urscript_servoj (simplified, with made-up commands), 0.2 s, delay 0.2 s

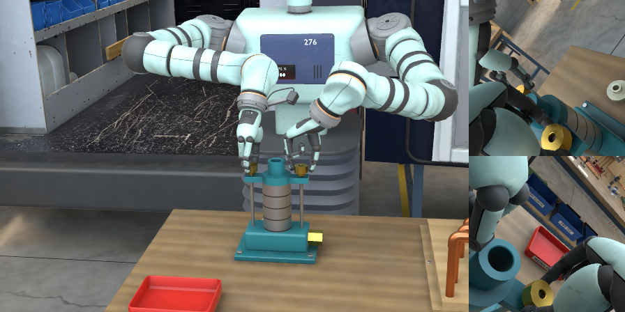R joints 90 41 -78 106 88 -105 130, 504 -53 192, -1 0 -100, 98 -18 -1, 15, tips 13 20 104, 12 58 105, 6 38 53. L joints 67 33 -40 79 126 -104 -17, 504 52 194, 0 1 -100, 18 98 1, 15, tips 13 -21 104, 13 -59 106, 6 -37 53. Torso joints 302. Base. Camera 1831 192 673, -93 -19 -32, -19 98 -4
right: servoj([1.5649, 0.7230, -1.3637, 1.8537, 1.5373, -1.8407, 2.2632])
right: rq_move(207)
right: set_thumb([0.013, 0.020, 0.104])
right: set_index([0.012, 0.058, 0.105])
right: set_middle([0.006, 0.038, 0.053])
left: servoj([1.1720, 0.5744, -0.6923, 1.3793, 2.1914, -1.8123, -0.2955])
left: rq_move(208)
left: set_thumb([0.013, -0.021, 0.104])
left: set_index([0.013, -0.059, 0.106])
left: set_middle([0.006, -0.037, 0.053])
set_torso([0.302])
set_base([0.000, 0.000, 0.0000])

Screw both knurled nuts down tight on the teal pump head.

right: servoj([1.3492, 0.8778, -1.1494, 1.8474, 1.4957, -1.2404, 0.9656])
right: rq_move(187)
right: set_thumb([0.013, 0.016, 0.104])
right: set_index([0.013, 0.063, 0.105])
right: set_middle([0.006, 0.037, 0.059])
left: servoj([1.1060, 0.7144, -0.7815, 1.7888, 1.5641, -1.5163, 0.6963])
left: rq_move(186)
left: set_thumb([0.013, -0.016, 0.104])
left: set_index([0.013, -0.064, 0.106])
left: set_middle([0.006, -0.036, 0.059])
set_base([0.000, 0.000, 0.0001])
